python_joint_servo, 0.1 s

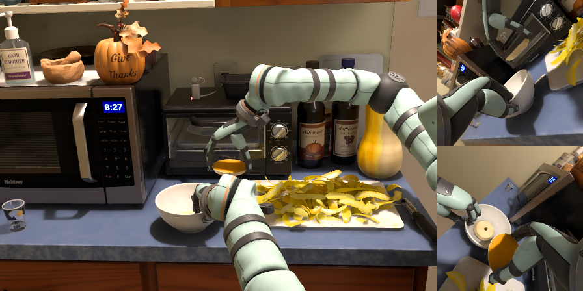R joints -36 120 69 99 117 -86 70, 536 -391 127, -4 1 -100, 97 -24 -4, 70, tips 12 -5 104, 18 78 105, 3 77 105. L joints 106 5 -59 59 71 -46 32, 581 -291 58, 22 -38 -90, -45 78 -44, 1, tips 13 -36 104, 17 -49 105, 3 -50 106. Torso joints 135. Camera 461 574 541, 9 -93 -35, -100 -8 -4
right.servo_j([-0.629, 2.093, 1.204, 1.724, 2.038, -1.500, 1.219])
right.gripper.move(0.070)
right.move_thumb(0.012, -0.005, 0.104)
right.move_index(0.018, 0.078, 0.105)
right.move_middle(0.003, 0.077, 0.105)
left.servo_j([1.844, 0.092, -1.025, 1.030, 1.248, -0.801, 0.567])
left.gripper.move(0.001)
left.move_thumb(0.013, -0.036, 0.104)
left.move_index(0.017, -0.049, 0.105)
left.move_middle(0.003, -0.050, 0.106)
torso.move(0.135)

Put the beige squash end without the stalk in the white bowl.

right.servo_j([-0.714, 2.195, 1.240, 1.576, 2.087, -1.361, 0.964])
right.gripper.move(0.055)
right.move_thumb(0.012, 0.007, 0.105)
right.move_index(0.018, 0.073, 0.106)
right.move_middle(0.003, 0.074, 0.105)
left.servo_j([1.848, 0.094, -1.023, 1.034, 1.248, -0.805, 0.571])
left.gripper.move(0.000)
left.move_thumb(0.013, -0.040, 0.103)
left.move_index(0.018, -0.047, 0.105)
left.move_middle(0.004, -0.047, 0.105)
torso.move(0.133)
